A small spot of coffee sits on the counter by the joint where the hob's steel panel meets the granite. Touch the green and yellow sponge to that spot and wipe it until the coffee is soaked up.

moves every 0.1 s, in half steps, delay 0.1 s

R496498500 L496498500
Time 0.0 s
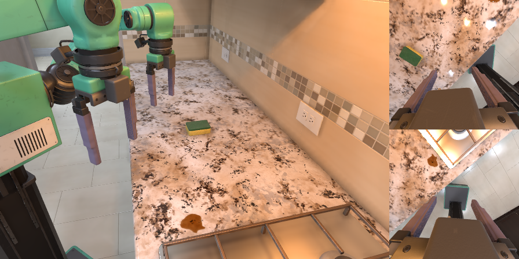C531 R463566343500600500448500414080e397519312 L476579428500600500448500414080e417535471

L501504505500496500500
L508514517500490500500
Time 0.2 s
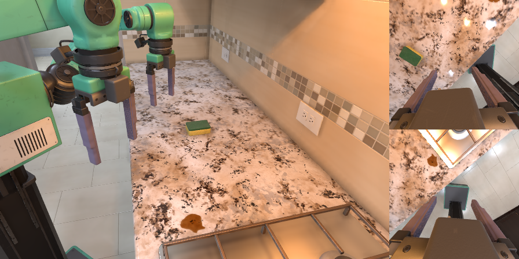C531 R463566343500600500448500414080e397519312 L477580429500600500449500414080e417535471

L520532533500478500500
L532548552501466498500
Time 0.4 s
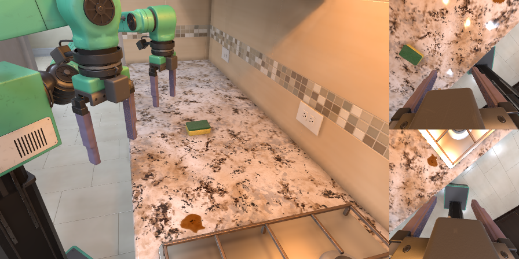C531 R463565343500600500448500414080e397519312 L479583432499600500456500410080e416534471

L540562569501458498500
L547572577501452498500
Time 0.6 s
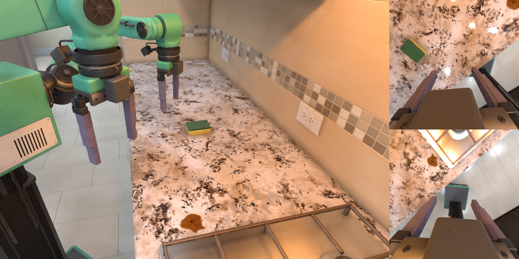C531 R463565343500600500448500414080e397519312 L483590439499600500471500404080e416534471

L549576581501448498500
L551576582501446498500
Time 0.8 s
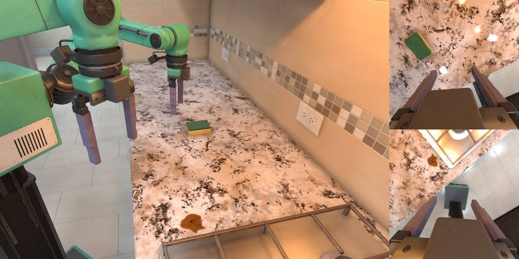C531 R463565343500600500448500414080e397519312 L489599448499600500490499401080e418535470

L551574582501448498500
L548572579501452498500
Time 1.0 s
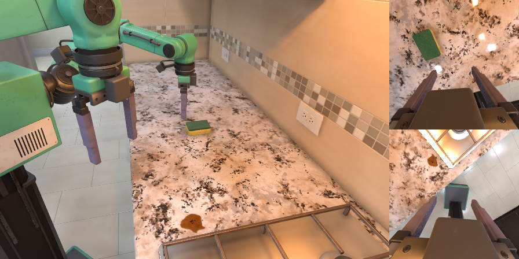C531 R463565343500600500448500414080e397519312 L495607457499600499510499400080e422537470

L544564574502466497500
L541556567502484497500
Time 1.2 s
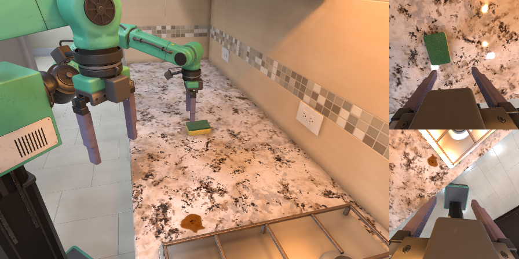C531 R464566343500600500448500414080e397519312 L500615465499600499523499403080e427540470

L532544555
L521530539
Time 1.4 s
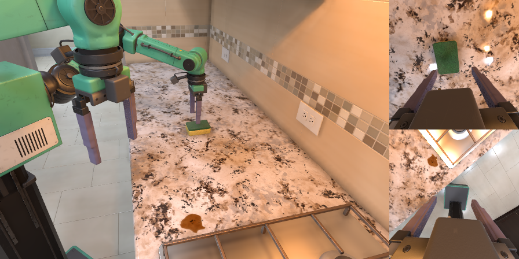C531 R464565343500600500448500414080e397519312 L504620472499600499525499403080e431544470

L511514521
L503504507
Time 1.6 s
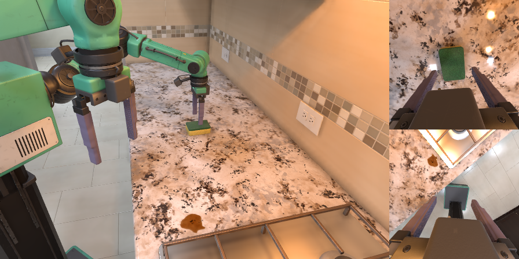C531 R464566343500600500448500414080e397519312 L506622475500600499525499403080e432545470

hold
hold
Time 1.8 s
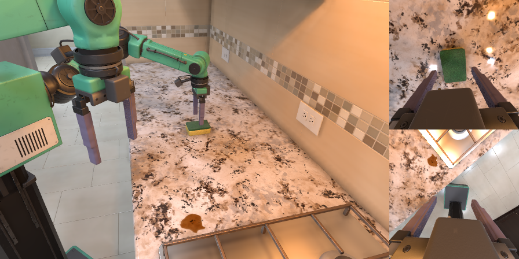C531 R463565343500600500448500414080e397519312 L506622475500600500525500403080e432546470

hold
hold
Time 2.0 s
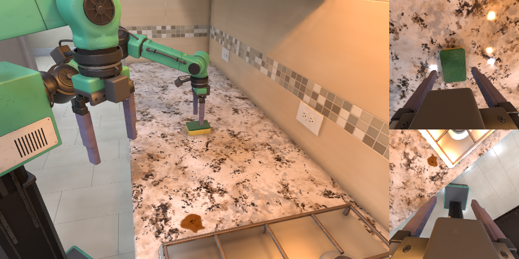C531 R463565343500600500448500414080e397519312 L506622475500600500525500403080e432546470

L496496500
hold
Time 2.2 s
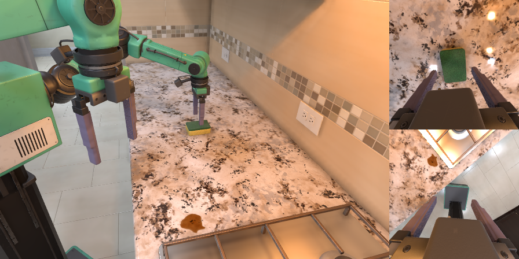C531 R463565343500600500448500414080e397519312 L506622475500600500525500403080e432545470

hold
L497498498
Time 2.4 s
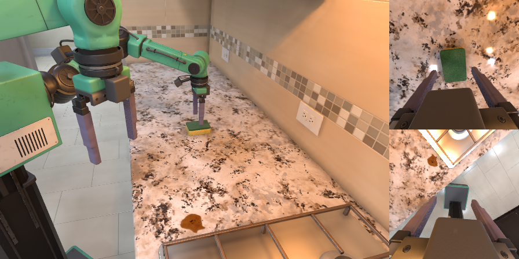C531 R463565343500600500448500414080e397519312 L505622475500600500525500403080e432545470

L498510496500498500500
L499524497
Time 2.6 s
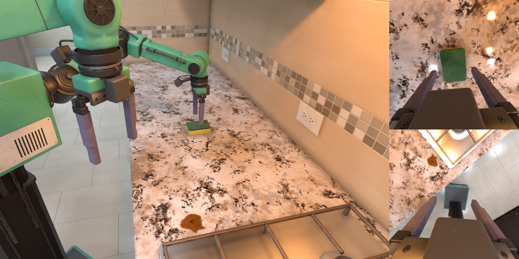C531 R463565343500600500448500414080e397519312 L505623474500600500526500403080e432546470

L499536497500498500500
L498542499
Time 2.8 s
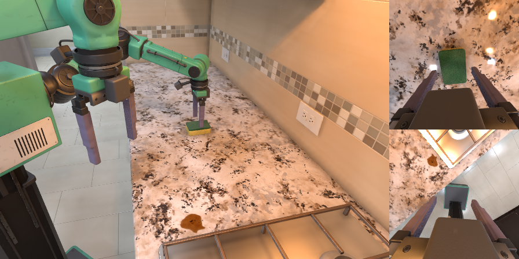C531 R463565343500600500448500414080e397519312 L506627474500600500526500404080e433547470

L498538499
L498528499
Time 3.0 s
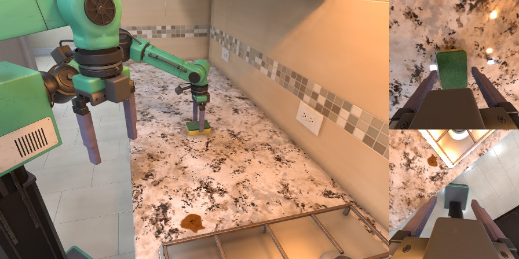C531 R464566343500600500448500414080e397519312 L506632474500600500527500404080e434548470

L497516498
hold
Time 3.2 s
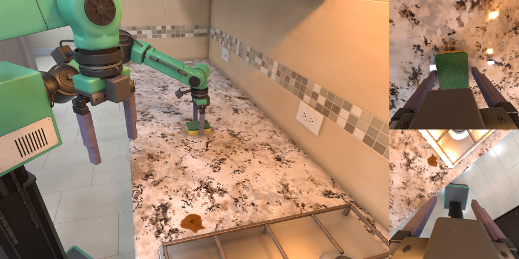C531 R463566343500600500448500414080e397519312 L506634474500600500527500404080e435549470

hold
L497496501500500500468
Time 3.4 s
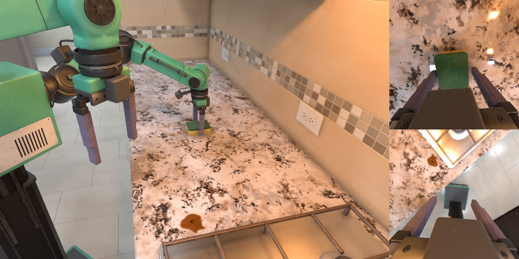C531 R463565343500600500448500414080e397519312 L506634474500600500526500404080e435549470

hold
hold
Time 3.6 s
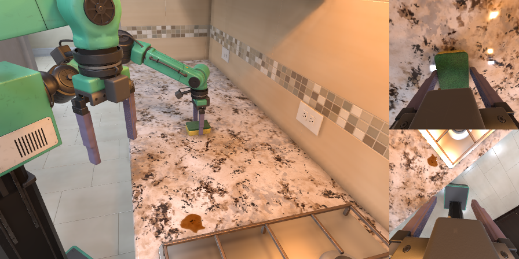C531 R463565343500600500448500414080e397519312 L506634474500600500526500404051e435549470

hold
hold
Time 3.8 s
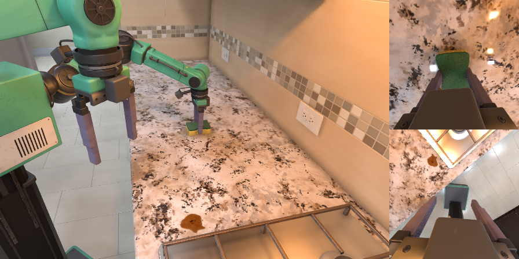C531 R463565343500600500448500414080e397519312 L506634474500600500526500404051e435549470

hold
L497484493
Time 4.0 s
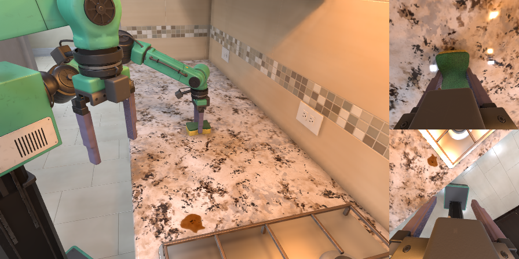C531 R463565343500600500448500414080e397519312 L506634474500600500526500404050e435549470

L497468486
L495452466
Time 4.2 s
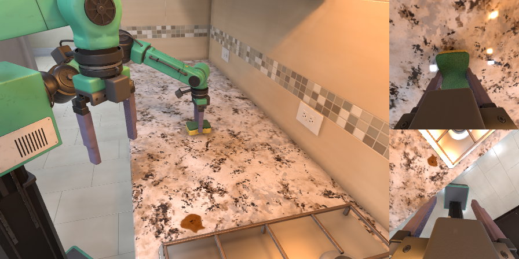C531 R464566343500600500448500414080e397519312 L506631473500600500526500404050e434548470

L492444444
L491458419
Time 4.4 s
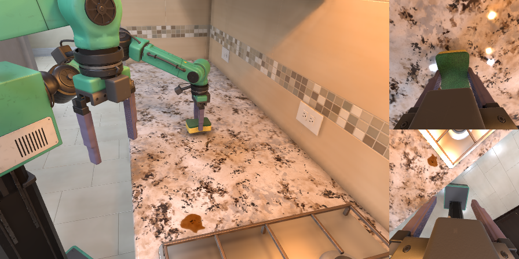C531 R463565343500600500448500414080e397519312 L506625467500600500526500404060e433546470

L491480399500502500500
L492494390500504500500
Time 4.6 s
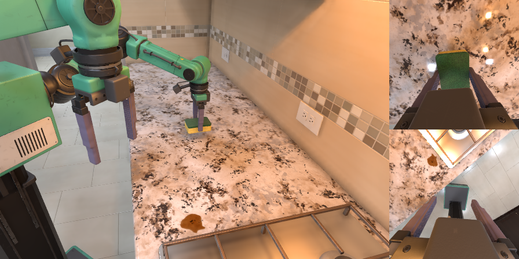C531 R463565343500600500448500414080e397519312 L505623456500600500526500403063e433545470

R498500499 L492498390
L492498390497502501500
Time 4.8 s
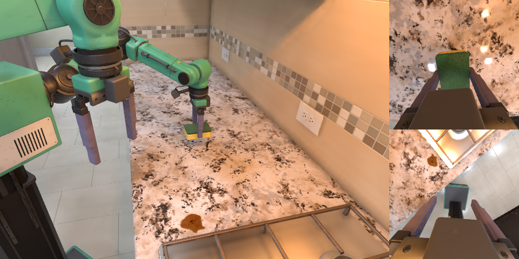C531 R463566343500600500448500414080e397519312 L504622444500600501525501403064e435548469

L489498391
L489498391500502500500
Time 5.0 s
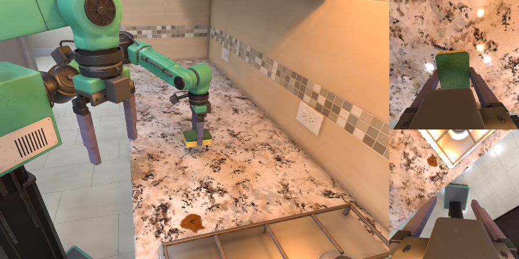C531 R464566343500600500448500414080e397519312 L504622432500600500524500403065e439552468

L490498389500504500500
L490498389498504499500
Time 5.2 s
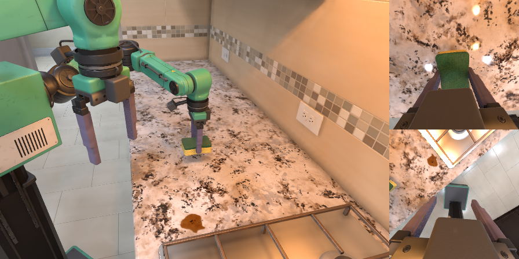C531 R463566343500600500448500414080e397519312 L503622420500600501523501403051e444561466

L492498390
L492498390498502499500
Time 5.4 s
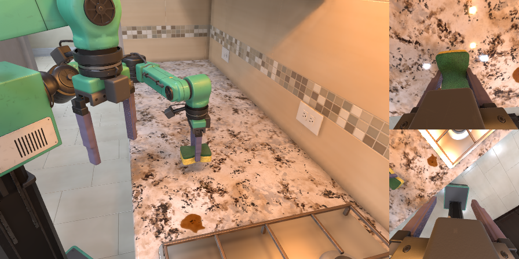C531 R463566343500600500448500414080e397519312 L502622408500600500522500403050e449571460

L490498389
L490498389500504500500e546540420
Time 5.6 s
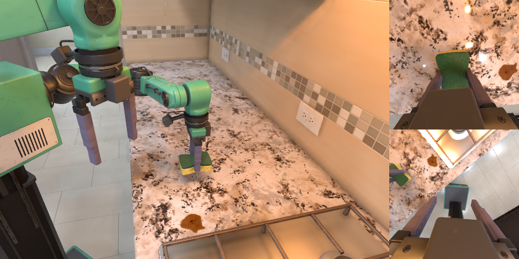C531 R464566343500600500448500414080e397519312 L502622396500600500522500402050e455579452

L490498389e545508422
L490498389e540494426
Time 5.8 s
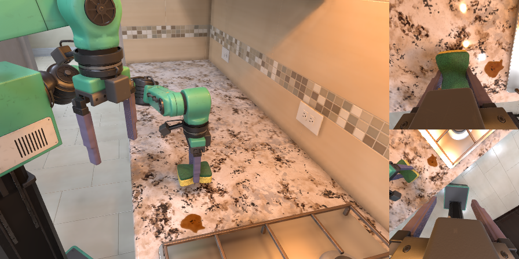C531 R463566343500600500448500414080e397519312 L501622384500600501520501402050e460581443

L488502392498502499500e535492423
L491508403e526496427
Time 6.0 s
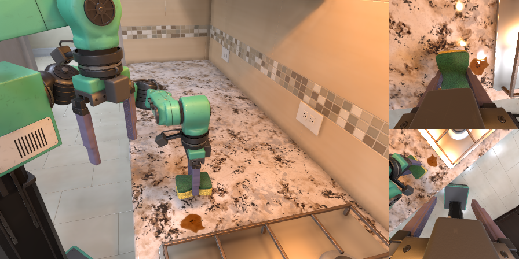C531 R463566343500600500448500414080e397519312 L500622372500600501520501402050e464580434

L493516416498502499500e517500433
L495524443e507508453
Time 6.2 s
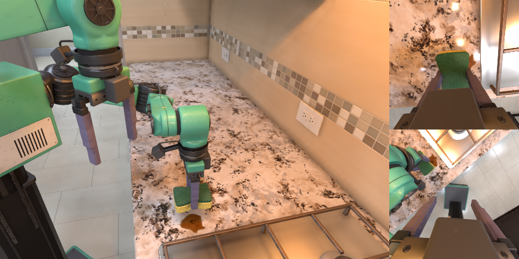C531 R463566343500600500448500414080e397519312 L500624362500600501519501402050e466580427

L495526469
L496518488497500501500
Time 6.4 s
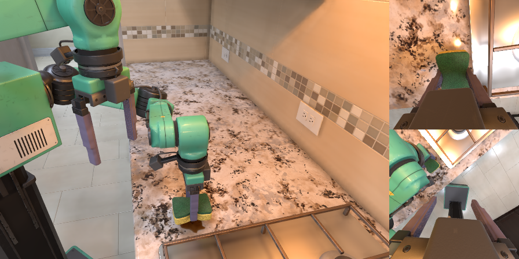C531 R463566343500600500448500414080e397519312 L499627359500600501519501402050e466581424

L497506498
hold
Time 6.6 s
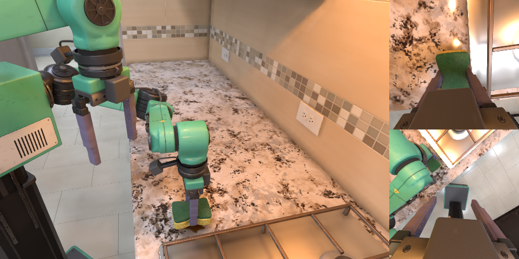C531 R463566343500600500448500414080e397519312 L499628358500600500519500402050e466581424

hold
L497510501
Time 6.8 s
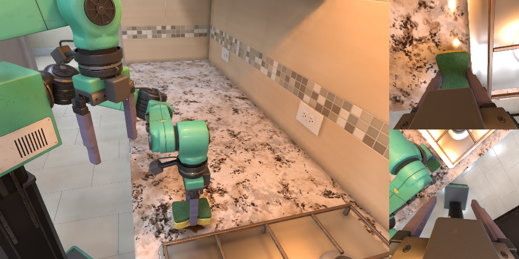C531 R463566343500600500448500414080e397519312 L499628358500600500519500402050e466581424

L497524501
L497530501
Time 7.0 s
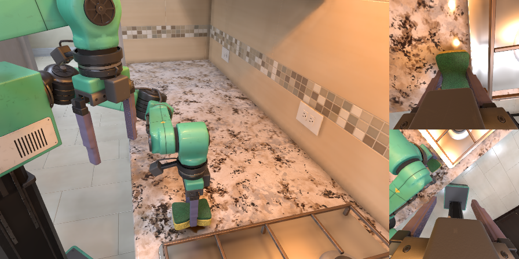C531 R463566343500600500448500414080e397519312 L499631358500600500519500402050e466582424

L500526500
L518514501
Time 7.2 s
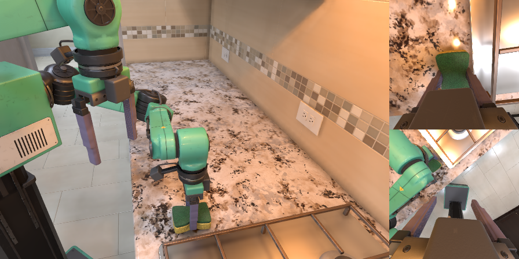C531 R463566343500600500448500414080e397519312 L500634358500600500519500402050e465583424

L532504501
L525500497
